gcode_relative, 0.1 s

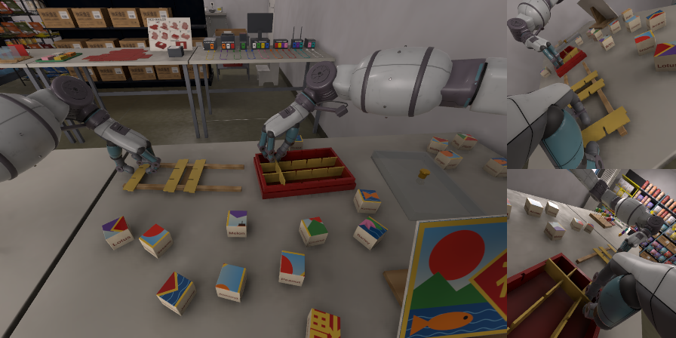R 751 -265 41, 4 12 -99, -3 99 12, 0, tips 24 49 152, 33 67 155, 6 63 154. L 849 134 11, 0 0 -100, 36 93 0, 20, tips 24 -30 133, 25 -86 135, 9 -54 93. Base. Camera 266 -28 430, 73 -25 -63, -33 -94 0

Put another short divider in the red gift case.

T1 G91 G1 X0.0 Y0.5 Z1.1
T1 M100 (thumb) 2.3 -8.6 3.5
T1 M100 (index) 0.6 7.0 3.0
T1 M100 (middle) 0.0 3.5 1.5
T2 G91 G1 X0.0 Y0.0 Z0.0 A0.0 B0.0 C0.0 S12.9
T2 M100 (thumb) 0.0 -1.0 0.0
T2 M100 (index) 0.5 1.0 0.0
